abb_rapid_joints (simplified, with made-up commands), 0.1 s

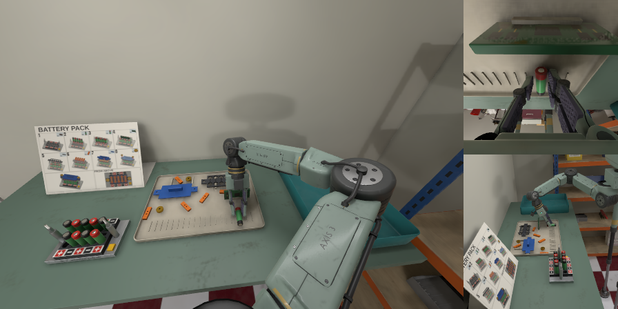R joints 60 105 -100 104 -60 97 40, 611 -81 31, -44 1 -90, -1 -100 0, 27. Torso joints 615. Base. Camera 243 -11 561, 81 -10 -58, -12 -99 0
MoveAbsJ [60.5,105.4,-99.6,103.8,-59.9,97.1,40.3], v10, fine, tool0;
g_MoveTo 27.2;
Set_torso [615.0];
Set_base [0.0,0.0,0.0];

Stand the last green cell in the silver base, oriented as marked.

g_MoveTo 0.3;
